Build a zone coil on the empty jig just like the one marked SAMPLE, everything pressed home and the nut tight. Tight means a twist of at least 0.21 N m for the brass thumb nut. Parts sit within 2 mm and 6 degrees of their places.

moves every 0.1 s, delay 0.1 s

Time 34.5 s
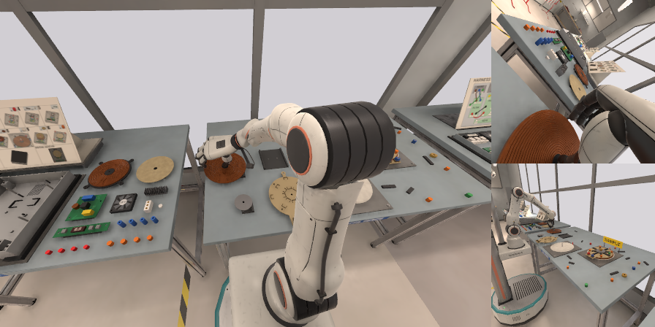C547 R460646380476592532403480485073t519519676i530613678m506613678r482613673l461617656e528536286 E492547

Rt507505500
hold
R495502498
R490502497t507504501
R486503496
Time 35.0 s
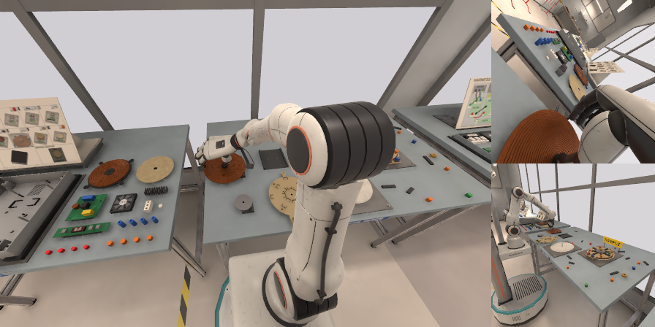C547 R459646380476592532403480485071t521520676i530613678m506613678r482613673l461617656e527536286 E492547

R485503496
R489503497
Rt505502500
R502503499
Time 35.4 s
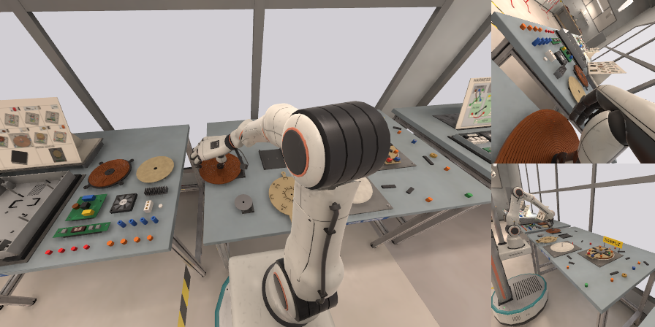C547 R454646380476592532403480485071t522521677i530613678m506613678r482613673l461617656e526536286 E492547

R507504500
R509503500
R509503500t504497500
R507503499t504494500
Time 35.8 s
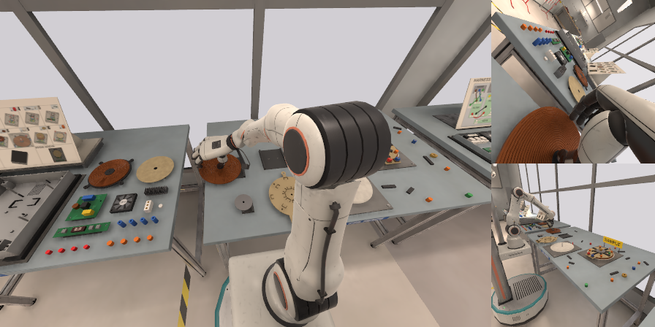C547 R457646380475591532403479484065t522527676i530613678m506613678r482613673l461617656e527536287 E492547

Rt503492500
Rt503491501
Rt503490501
R502502499t503489501
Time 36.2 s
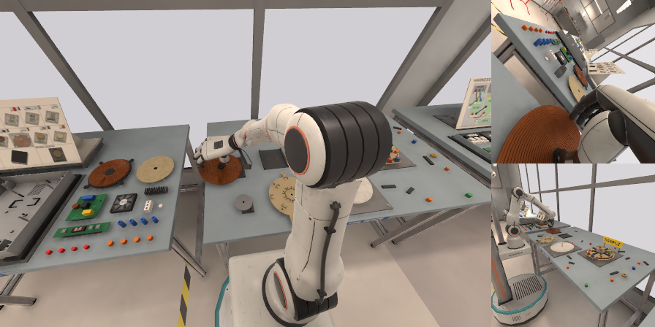C547 R457646380475591532404479484066t522526676i530613678m506613678r482613673l461617656e527536287 E492547

R502501499t500501501i500495500m500495500r500495500l500497500
R503498499t499502500i500489500m500490500r500489500l500491500
R499495499498500497500t499503500i500489500m500489500r500489500l500490500
R489490498496499489500t500503500i500495500m500495500r500495500l500492500
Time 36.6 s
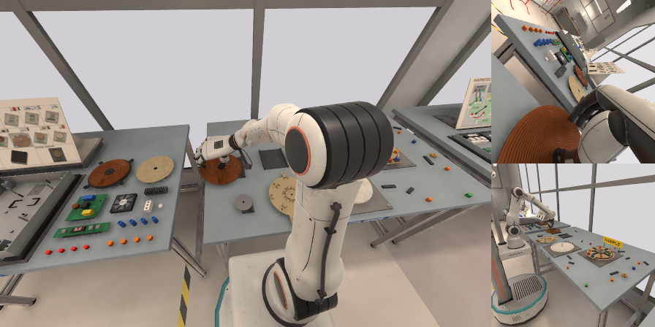C547 R457645380477592531403481485055t522527676i530603678m506604678r482603673l461608656e527536286 E492547

R480487497495499483500t500503500i500498500m500497500r500498500l500497500
R476488497494500479500t500503500l500498500
R475491497494500478500t499500500m499500500
R476494498494501477500t500506499i500496499m500498499
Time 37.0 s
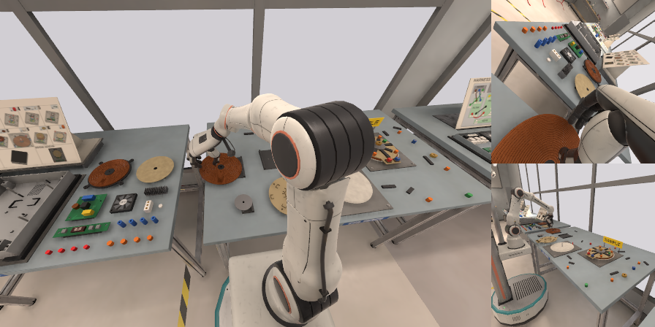C547 R449641378505597522402509484049t521530676i530601678m506601678r482602673l461605656e520537288 E492547

R480499499494503475500t500501500i500499500m500499500
R484504500494504474500t501507499i500497500m500498500
R487507501494504475500t500499501i500502501m500501501
R490509501496503480500
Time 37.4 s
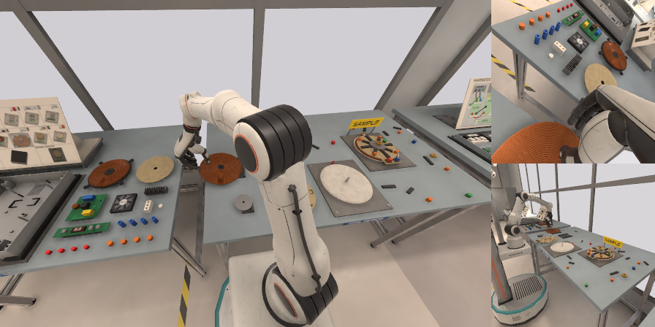C547 R444642377542590511411543486043t522535676i530598678m505600678r482601673l461604656e505546299 E492547

R494512500498502485500m500501500
R498511498500501490500
R499509499501500494500
R500505499
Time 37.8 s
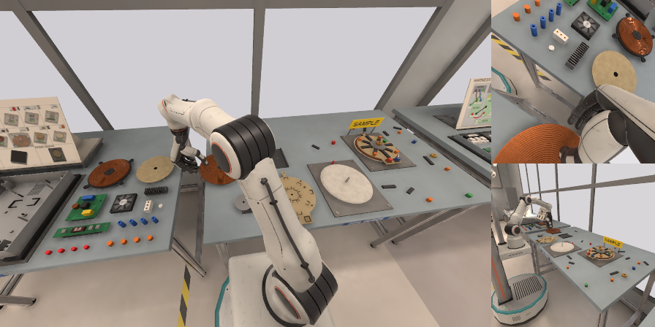C547 R442647377557582509419558488047t521532677i530600678m506601678r482601673l461604656e497553304 E492547

hold
R501500499500500500500
hold
hold
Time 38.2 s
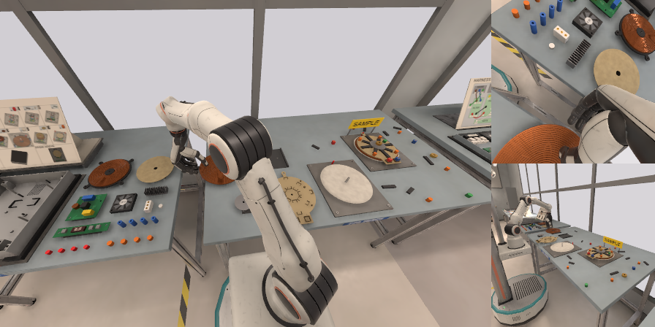C547 R442648377558581509420558488047t521532677i530600678m506601678r482601673l461604656e497553304 E492547

R506498500
R511498500
R514499501500500499500
R516499501
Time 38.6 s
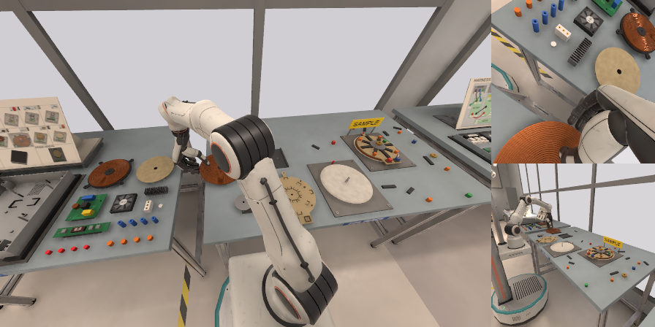C547 R446647378558581509420559488047t521532677i530600678m506601678r482601673l461604656e498552304 E492547

R519499501500500498500
R520497501501500497500
R515494501502500492500
R508490501502500487500i500497499
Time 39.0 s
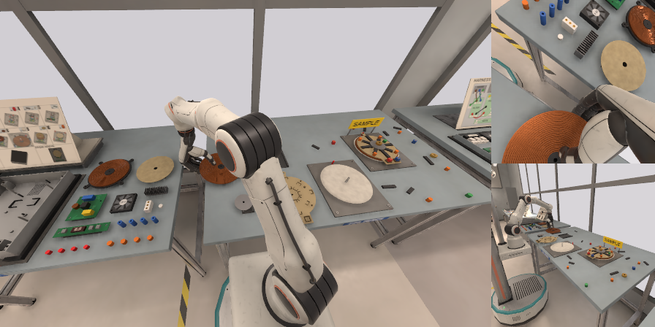C547 R453646379562577510423563489051t521532677i530608679m506601678r482603673l461604655e500550303 E492547

R504489501502500481500i500491498r500498499
R503486500503500478500i500486498l500499499
R501487499503501479500i500490499r500496499
R501490498503501482500
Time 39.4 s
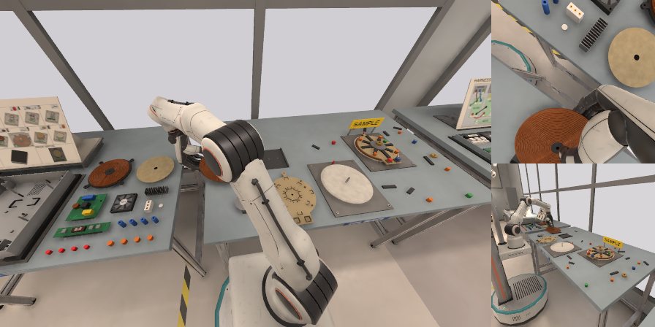C547 R453640379581558514443582491047t521532677i530599678m505602678r482603673l460606654e491558305 E492547

R503494499501501488500m500499500r500495500l501497500
Rr500499500l501499500
R501499499r500501500
Ri500498499l500501501
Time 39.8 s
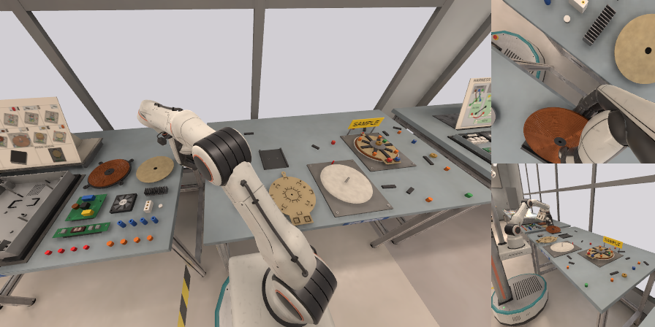C547 R454638379586549513451587492046t521532677i530598678m505601678r482600672l461604654e487561307 E492547

Rt500504500i500499500m500497500l500497501
Rt500506500i500501500m500495500l499500500
Rt500506500m500495500l500501500
Rt500506500m500501500
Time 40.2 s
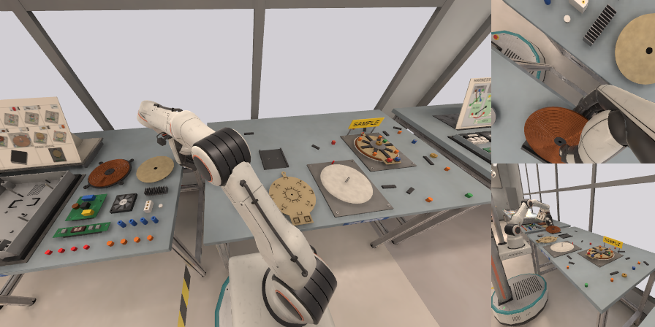C547 R454639379586549513452587492040t521538677i530600678m505598678r482601672l461604655e487562307 E492547

Rt500505499i500501500
Rt500505499m500501499
Rt500504500
hold
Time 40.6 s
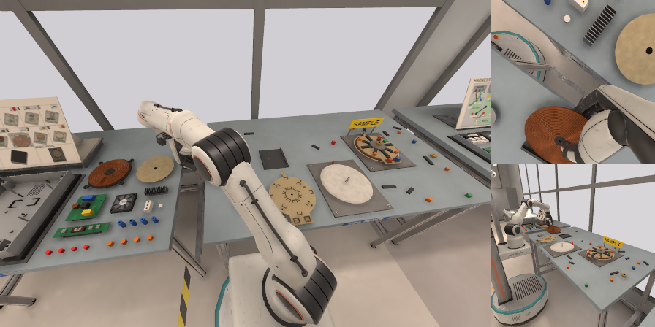C547 R454639379586549513452587492037t522544676i530602678m505601678r482602672l461605655e487562307 E492547

Rt500502500i500499500m500499500
Rt500503500
hold
Rt499503500i500499500
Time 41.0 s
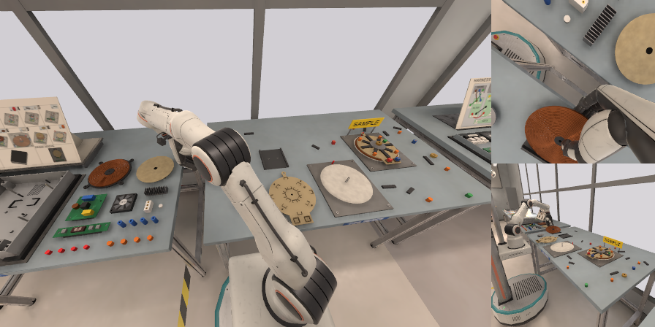C547 R454639379586549513452587492034t522547677i530602678m505601678r482602672l461605655e487562307 E492547

Rt499503500
hold
Rt500503500
Rt500503500
Rt500503500
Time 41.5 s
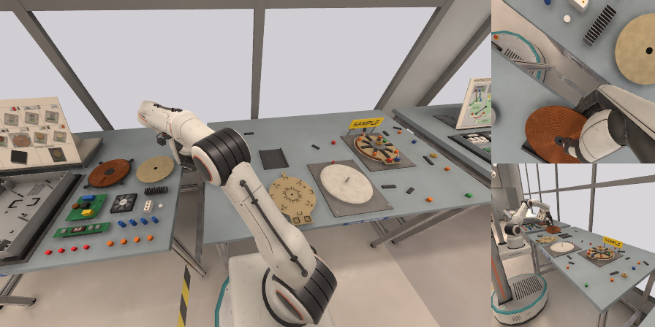C547 R454639379586549513452587492030t521551677i530603678m505601678r482602672l461605655e487562307 E492547

Rt500503500
Rt500503500
Rt500503500
Rt500503500
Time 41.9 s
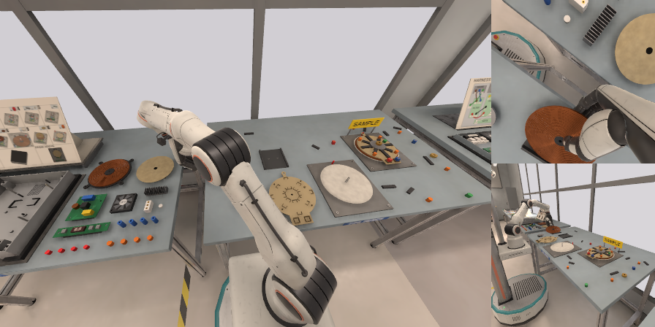C547 R454639379586549513452587492026t521554677i530603678m505601678r482602672l461605655e487562307 E492547

Rt500503500
Rt500503500
Rt500503500
Rt500501499i500497499m500498499
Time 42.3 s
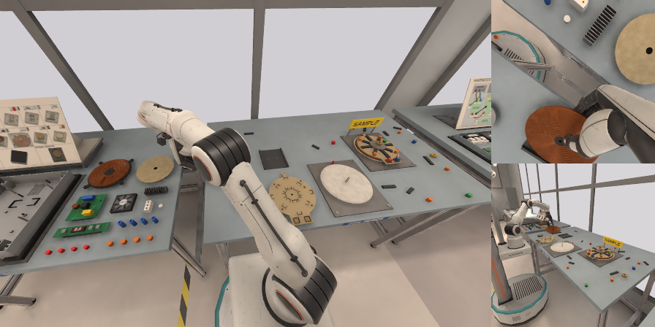C547 R454639379586549513452587492023t522558677i530603678m505601678r482602672l461605655e487562307 E492547

Rt501510495i500491498m500495498r500499500
Rt502521490i499486497m501492497r500497500l500499500
Rt503527487i499483496m501490497r500496499
Rt502518491r500496499
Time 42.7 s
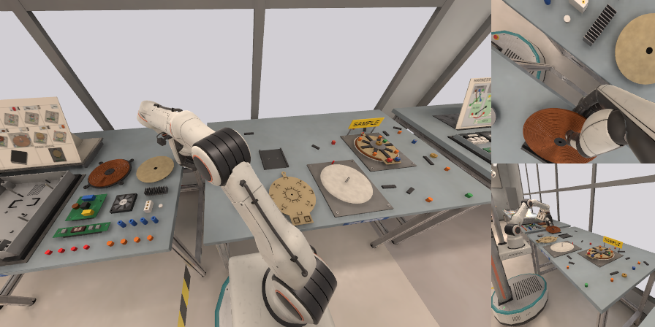C547 R454639379586549513452587492002t523572670i530594677m506597676r482600672l461605655e487562307 E492547

Rt502514493r500496499l500499500
Rt502513494i500488497
Rl500499500
Rl500499500
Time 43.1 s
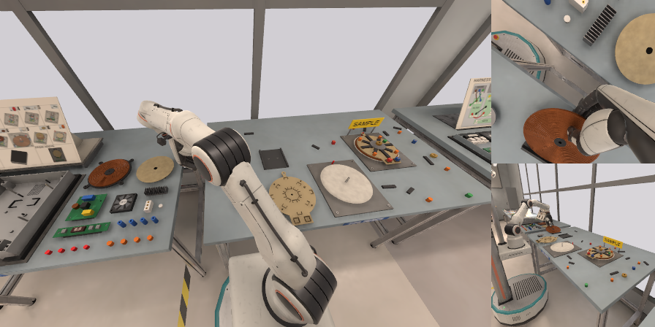C547 R454639379586549513452587492000t523574670i530595677m506595676r482597672l461604655e487561307 E492547

Rt501514493i499487496
Rl500498500
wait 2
R502498499l500498500
hold
R502498499r501499500
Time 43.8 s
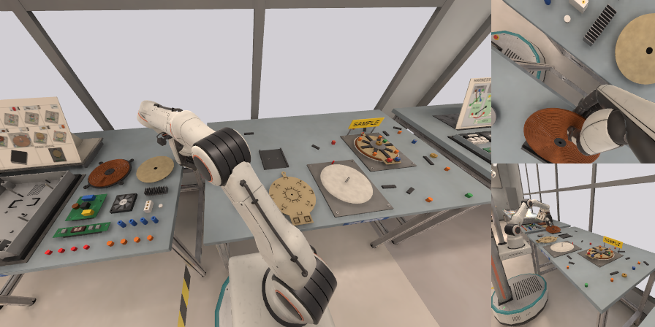C547 R454638379586549513452587492000t523574670i529595677m506595676r482597672l461600655e487561307 E492547

Rl500498500
hold
hold
R502494499l500498499
R502489499
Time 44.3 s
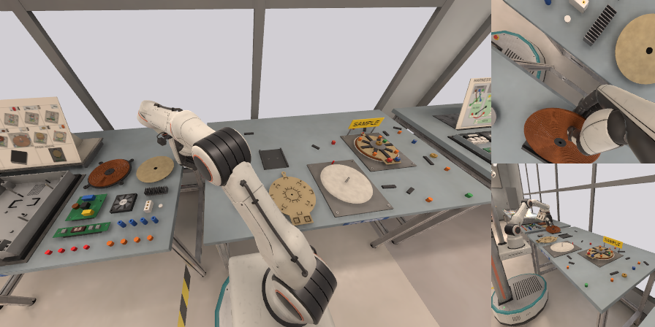C547 R454638379586549513452587492000t523574670i529595677m506595676r483596672l461598655e487561307 E492547

R501483499
R500477499r500498500
R500469498l500499500
R501464498i500487497
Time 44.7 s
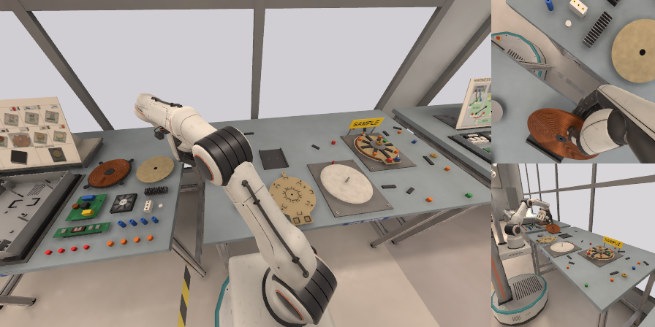C547 R454629378586549513451587492001t523573671i529595676m506595676r483595672l461597654e488559305 E492547

R502461499r500498500
R505458499
R514461498500501499500t501518491
R525466496500502499500
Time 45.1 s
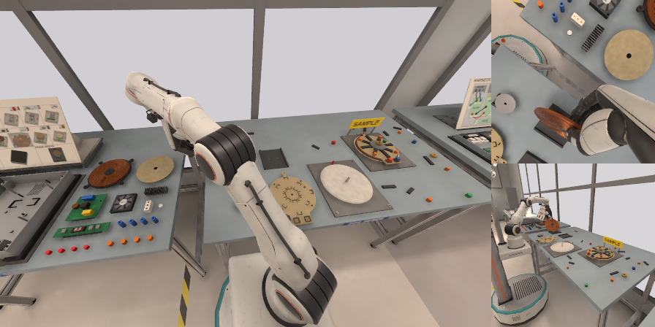C547 R457612378586550514451587492003t523570672i530594677m506595676r483595672l461596654e491557304 E492547

R536474495500503498500
R543480494
R547487494500502499500
R547489494500503499500
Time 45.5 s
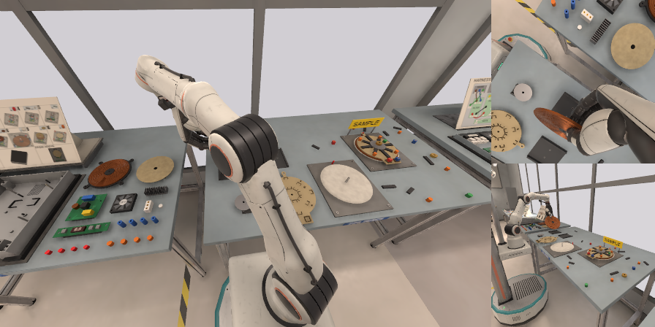C547 R474604376586550511451587494003t523570672i530594677m506595676r483595672l461596654e502547298 E492547

R547491494500503499500
R546491494500503499500
R547492493
R547492494500502499500
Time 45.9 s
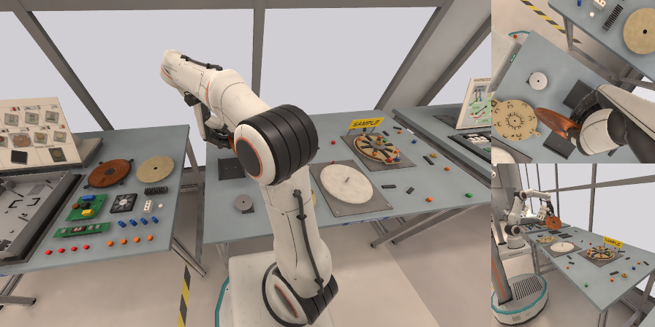C547 R494600374587549508451587495003t523570672i530594677m506595676r483595672l461596654e513540291 E492547

R548493494500503499500
R548493494500503499500t501520490m500495499r500498500
R547494493
R547495493500502500500
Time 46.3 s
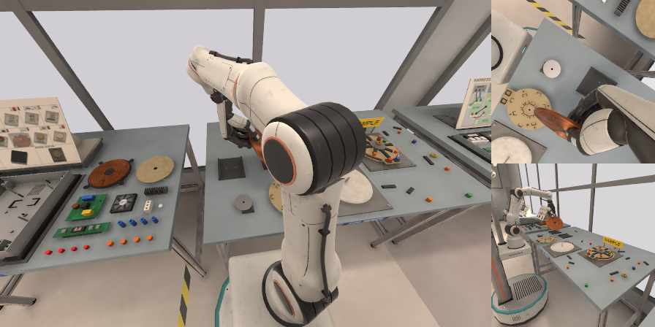C547 R512598372587549505451587497003t523570672i530594677m506595676r483594672l461596654e520536285 E492547

R548497494500503500500
R548498494500503499500
R548498494501502499500
R547499494501502499500
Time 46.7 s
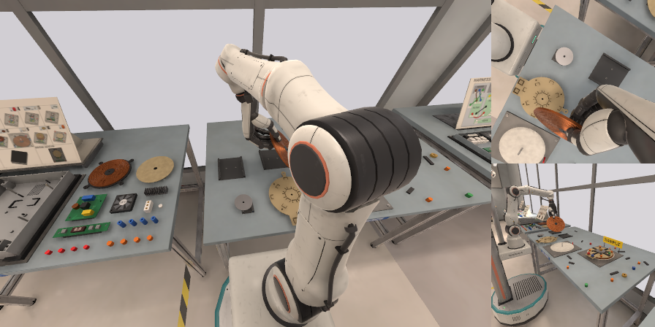C547 R534597369587549502451587499003t523571672i530594677m506595677r483594672l461596654e528533276 E492547

R547500494500502499500
R547501494500502499500
R547501494500502499500
R547501494500503499500
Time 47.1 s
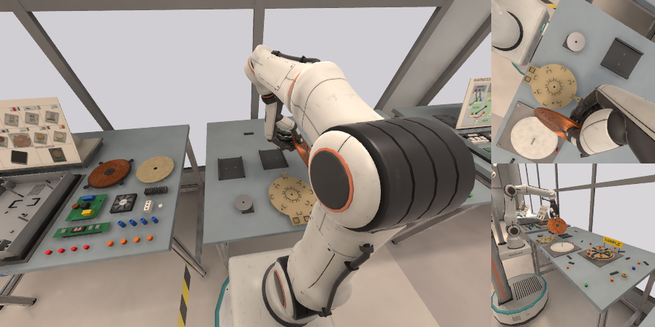C547 R555598367587549500451587501003t523571672i530594677m506595677r483594672l461596654e532532271 E492547

R547503494r500497499l500499500
R547503494500502499500
R547503494500502499500
R547504494500502499500
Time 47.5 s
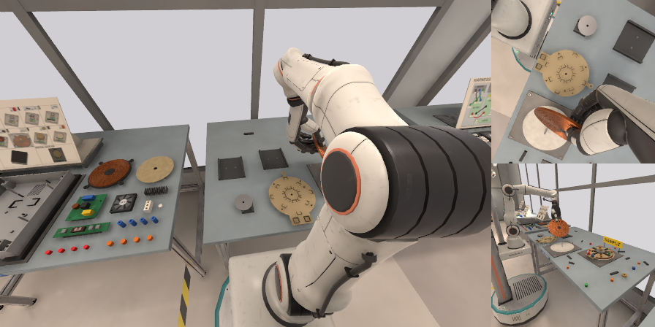C547 R575600364587549496451587502003t523571672i530594677m506595677r483593672l461595654e534532269 E492547

R546505494500502499500
R546505494501502498500
R547506494501502498500
R546506494500502499500
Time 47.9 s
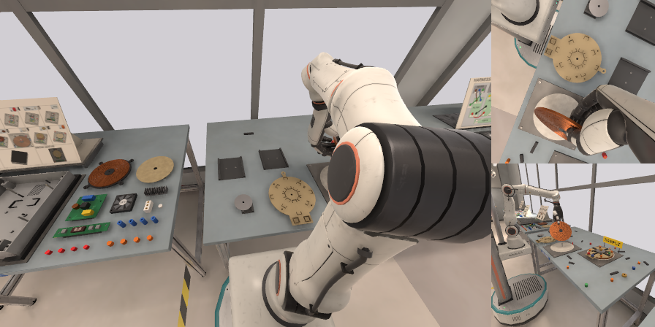C547 R595603362587549493451587505003t523571672i530594677m506595677r483593672l461595654e536532270 E492547

R545507495500502499500
R543509495
R534514495500501499500
R523518497t501521489
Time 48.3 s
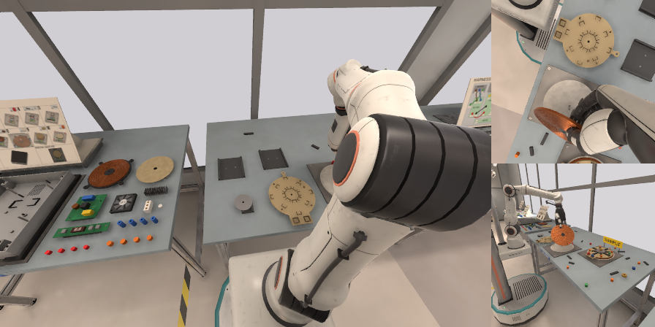C547 R613607360587549491451587506003t523571672i530594677m506595677r483593672l461595654e539533274 E492547

R508519499
R496517500
R487515500
R483514500
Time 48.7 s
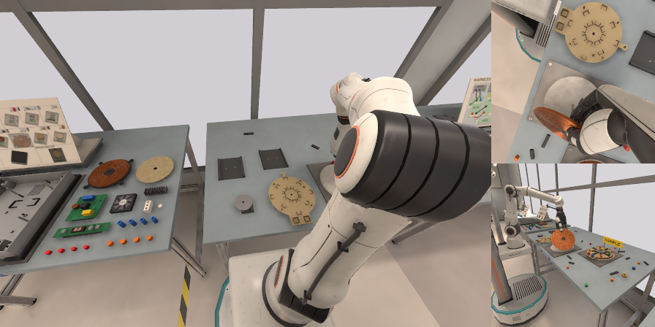C547 R614615360587549490452587506003t523571672i530594677m506595677r483593672l461595654e539533275 E492547

R482514500
R484514500
R485515500
R487515500
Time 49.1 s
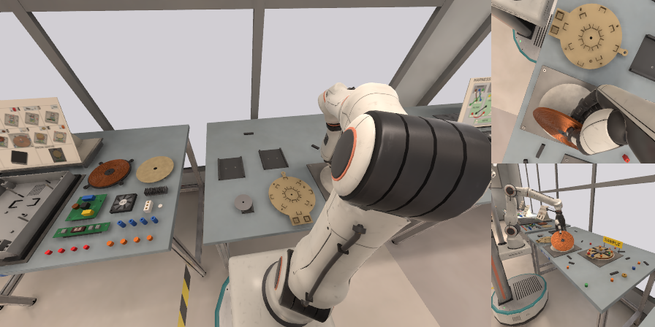C547 R607622360587548491452588506002t523572672i530595677m506595677r483593672l461595654e538533275 E492547

R489514499
R490513499
R492512499
R493511499t500518491i500485496
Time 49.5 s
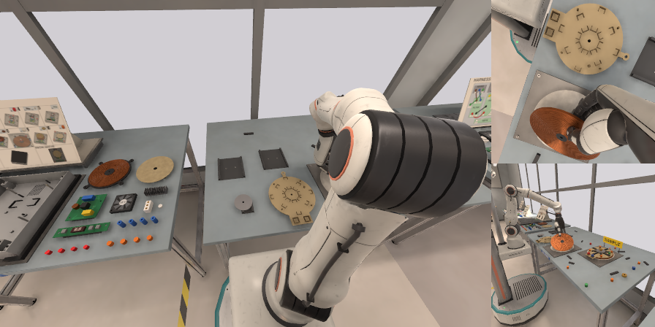C547 R602628360587548491452588506000t523573671i530595677m506595677r483593672l461595654e538533276 E492547

R495508500
R496506500
hold
hold
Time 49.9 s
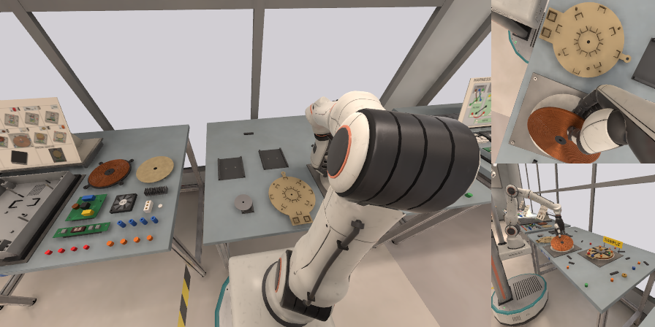C547 R601632360587548491452588505000t523574671i530595677m506595677r483593672l461595654e538533277 E492547

hold
hold
hold
R499499499
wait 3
R498500500500501500500
R497500500
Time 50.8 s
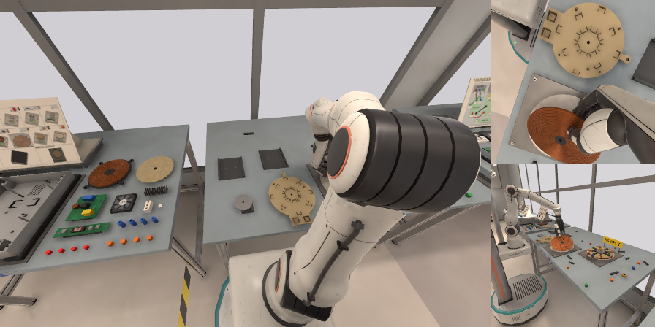C547 R601632360587548491452588506000t523574671i530595677m506595677r483593672l461595654e538533277 E492547

R497500500
hold
hold
hold
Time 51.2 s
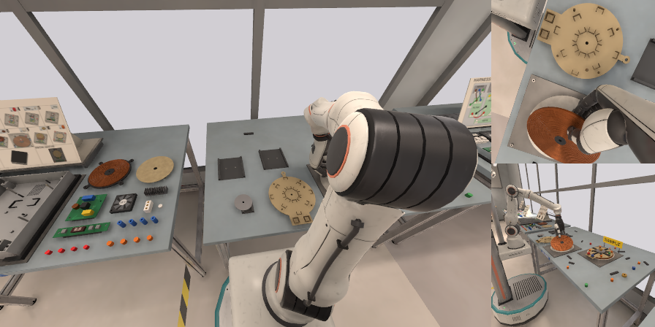C547 R600632361587548490452588506000t523574671i530595677m506595677r483593672l461595654e538533278 E492547

R500500500
R500502500
R500504499t499516492i499484496r500497499
R500504499
R499504499
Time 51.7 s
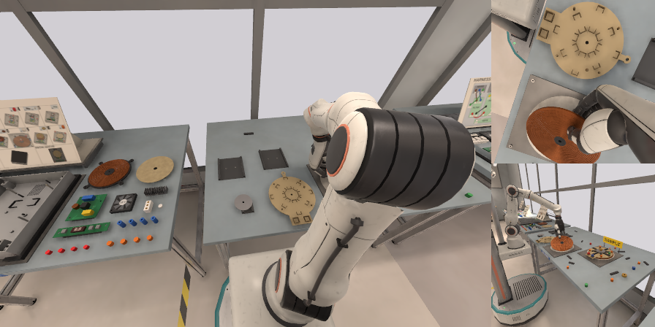C547 R600634361587548490452588506000t523574671i529596677m506595677r482593672l461595654e538534278 E492547

R499505500
R499506499
R499507499
R499507499501499500500
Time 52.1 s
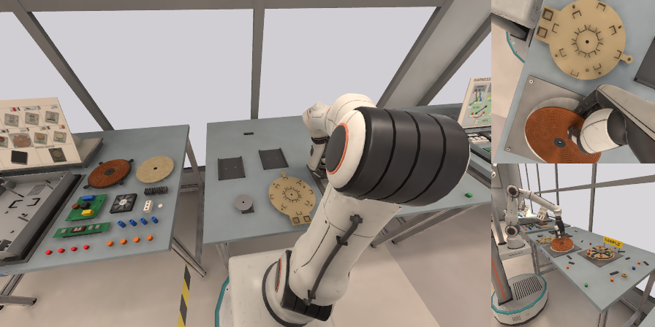C547 R599637361587548490452588506000t523575671i529595678m506595677r482593672l461596654e538534280 E492547

R499506499
R500503499i500483495m500495499l501499500
hold
hold
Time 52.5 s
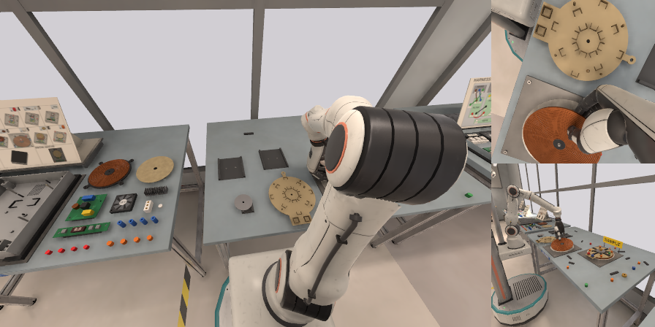C547 R599639361587548491452588506000t523575671i530595678m506594677r482594672l461596655e538534280 E492547

hold
R500500499500500502500t500508496i500491498m500497499r500498500l500499500
R500501500501500504500t500501500i499500500m500499500r500499500l500499500
R500501500501501505500t500499500i500501500m500501500r500501500l500501500
R500501499501501506500t500498500i500501500m500502500r500502500l500502500
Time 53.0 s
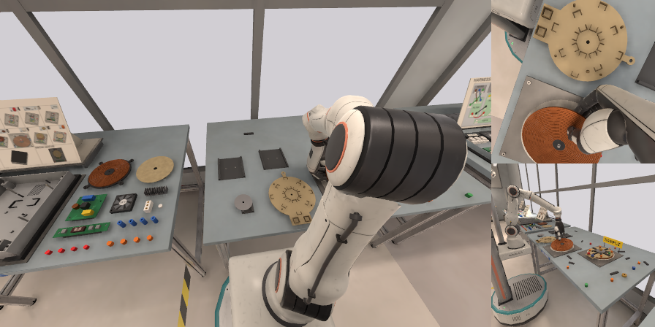C547 R599639361585551491449586506001t523574671i529597678m506595678r482594672l461597655e539534280 E492547

R499502499501500506500t500498500i500501500m500502500r500503500l500503500
R499501500502500506500t500497500i500502500m500503500r500503500l500502500
R499501499501500507500t499483503i500505500m500504500r500504500l500503500
R499502499501500508500t498474504i500503500m500502500r500503500l501503500
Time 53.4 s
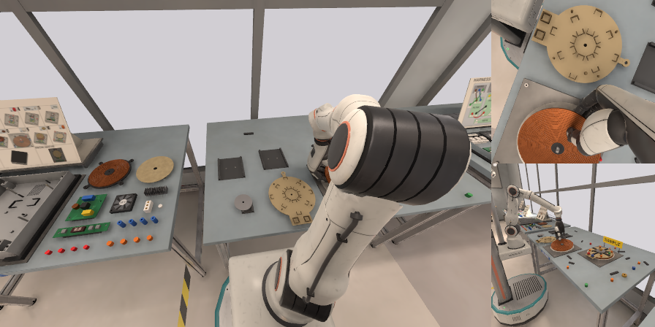C547 R598641361580559491442581507007t523570671i529599678m506598678r482598673l460602655e540534280 E492547

R499503499501500508500t499477504i500502500m500499500r500502500
R499503499501500508500t499486503i501500500r500501500
R498504499501500508500t500493502l500498500
R497504499501501507500m500502501r500499500l499496500
